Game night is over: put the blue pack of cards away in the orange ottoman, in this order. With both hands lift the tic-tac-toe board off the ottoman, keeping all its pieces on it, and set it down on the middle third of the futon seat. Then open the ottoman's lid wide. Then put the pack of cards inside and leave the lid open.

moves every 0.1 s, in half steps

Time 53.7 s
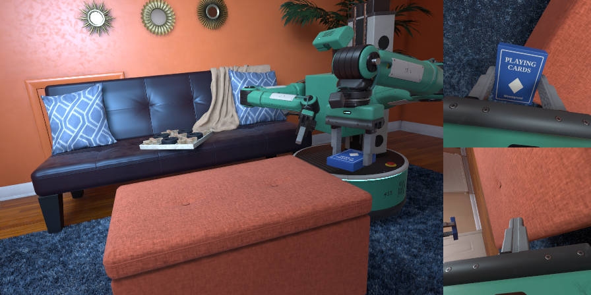C516 R573581517457552426495580560000e538546628 L574563404500600501442499581065e650528456

R574550429470486498500e545694460 L507492427497498500500
R571554432471488497500e563692467 L503494453
R568552432472488499500e573660473 L501496477496498499500
R563558435474488499500e581640479
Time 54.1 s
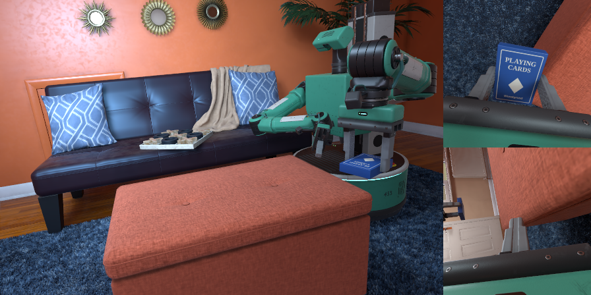C516 R586590503464540415492589545000e550584620 L576562392500600501441499581065e640526458

R550570445480490499500e574612490
R538584456487494500500e553568490 L500500503500500500500
R523594467492496501500e536538491
R513596472e529528493
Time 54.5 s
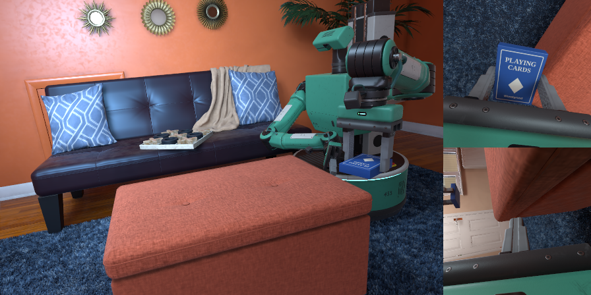C516 R595605492469529409491594533000e562601618 L575562392500600500441500581065e639526458

R501582477e525524495
R496560480e519516493
R486536485
R476516488e506506500
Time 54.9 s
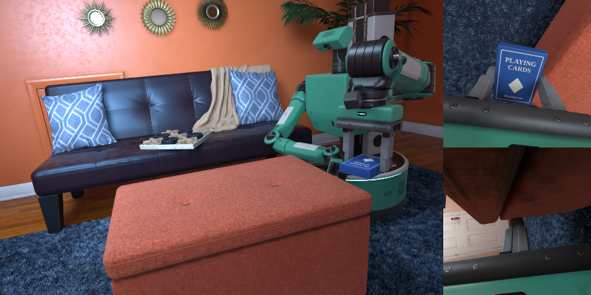C516 R595621487470528409490594532000e567606617 L575562392500600500441500581065e639526458

R471506491e505508504
R474502494e505508504
R480500496e505508504
R487500497e506508502 L503498503
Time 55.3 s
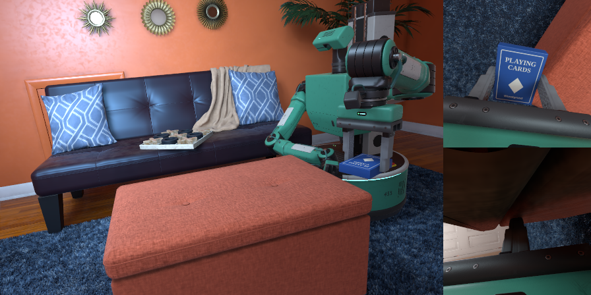C516 R590621485471528409490594532000e568608619 L575562392500600500441500581065e639526458

R488502498500502500500
hold
L500500503
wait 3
L500498503
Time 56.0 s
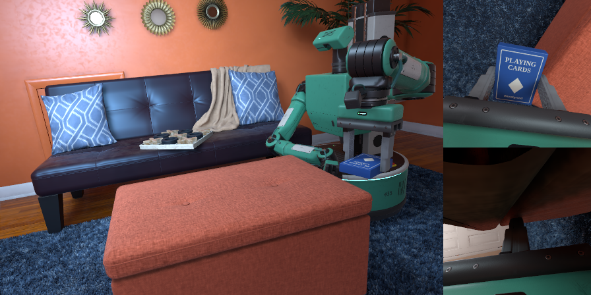C516 R590621485471528408490594532000e569610620 L576562392500600500441500581065e639526458

hold
hold
L503498503
hold
hold
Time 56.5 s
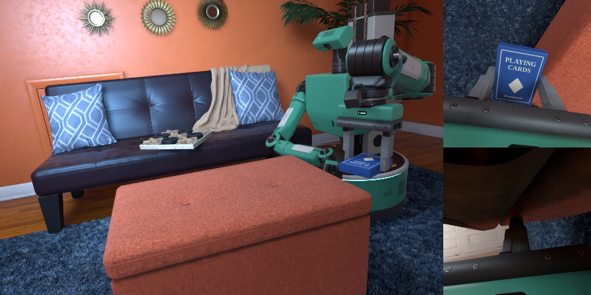C516 R590621485471528408490594532000e569609620 L576562392500600500441500581065e639526458

R486498498
R486494498
R484486500
R483478499502504501500
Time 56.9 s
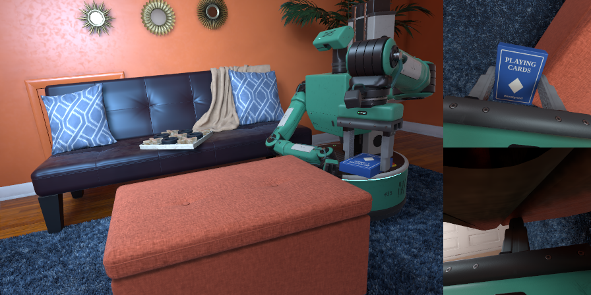C516 R590619485472528408490594532000e569609619 L576562392500600500441500581065e639526458

R482468500503504503500
R479462500506504502500e476462485
R482444503508504506500e470448480
R480424504511504509500e468438476
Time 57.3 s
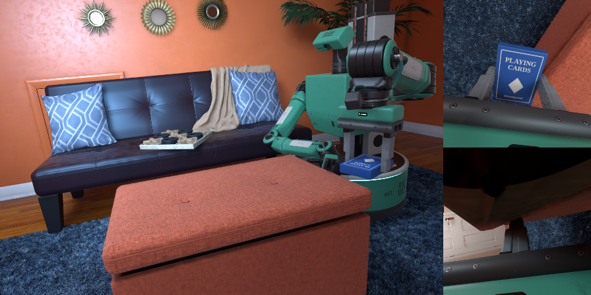C516 R590614485472534410490592538000e565603617 L576562392500600500441500580065e639526458

R479416509512506510500e468432476
R477412515513506509500e470428477
R475406520515506510500e467422480
R472404526517504511500e467422483
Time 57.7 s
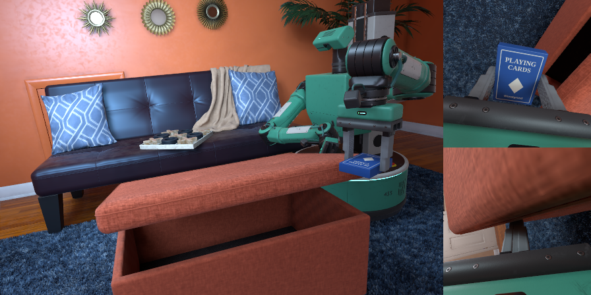C516 R589601488471543415487587548000e559591614 L575562392500600500441500581065e639526458

R471404531515504513500e469424487
R470406535517506511500e472424489
R468408541515506510500e473424495
R467410545515504510500e473428501
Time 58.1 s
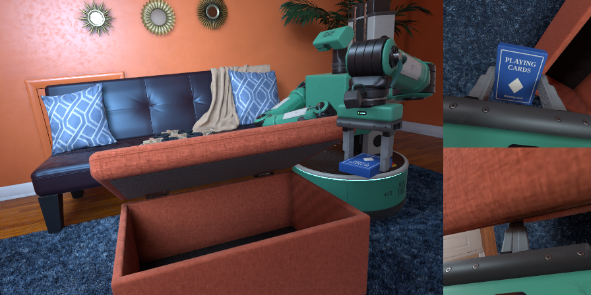C516 R587586496468555422483577561000e553578613 L575562392500600500441500581065e639526458

R464412551517502511500e472428505
R465416557517502511500e472426508 L500500503
R462422563517504511500
R461426567515504513500
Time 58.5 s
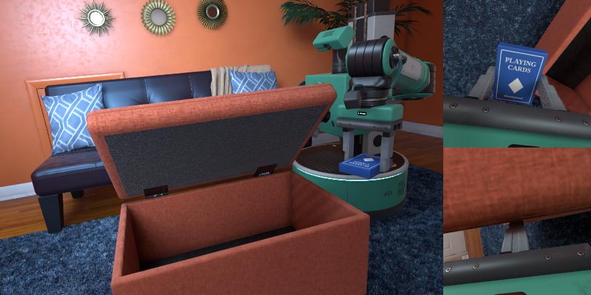C516 R583570509466566433480565573000e548566615 L575562392500600500441500581065e639526458

R460432574517502514500 L502498504
R459440578517502514500e467422535
R460446581518502513500e458390549
R457452581518502513500e461378558
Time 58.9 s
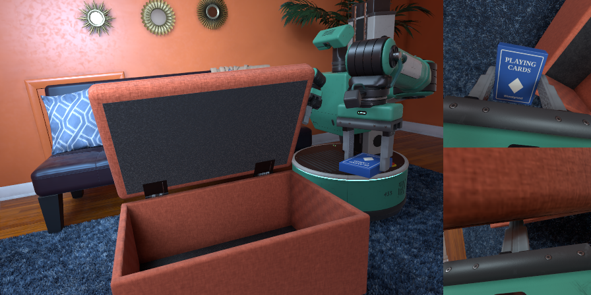C516 R578561525463573443476552582000e541553622 L575561392500600500441500581065e639525458

R458460580518502513500e471408552
R459464576517504514500e476420553
R463474568514502515500e484422549
R466480558511502515500e487434546
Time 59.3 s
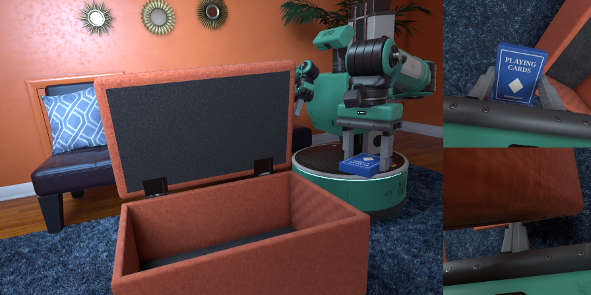C516 R574557539461579452475541588000e536539632 L575561392500600500441500581065e639526458

R472484542508504512500e493448533
R478488529505504510500e498452524
R487494515
hold
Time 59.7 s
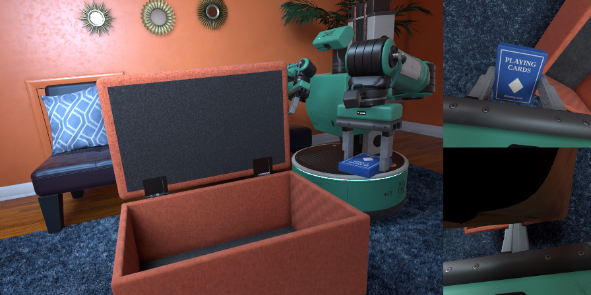C516 R571555547458580457474535590000e535532638 L575562392500600500441500581065e639526458

R493498502
hold
L500498506
R502496501 L494502516500502500500
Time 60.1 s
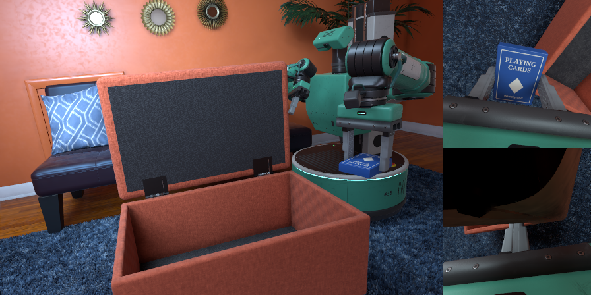C516 R571555547457579457474534590000e535532638 L575562392500600500441500580065e639526458

R509494502500500500500 L488508532500504500500
R523488507501498498500 L478518557500508500500e526500494
R531482513501498496500e507460501 L468524578500512500500e531500495
R528470529502496494500e506440521 L462528591500514500500
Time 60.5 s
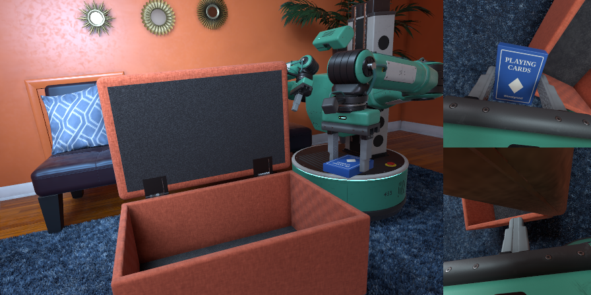C516 R575552548459581457474534590000e536529637 L570566405501600499446501584065e645527456

R515460547502496491500e499452538 L459530597502516501500
R501452567502496491500e492452564 L457530600502516501500
R485448582501498493510e490448589 L457532600502514501500
R475448591502498491509e487462602 L457532600500514500500
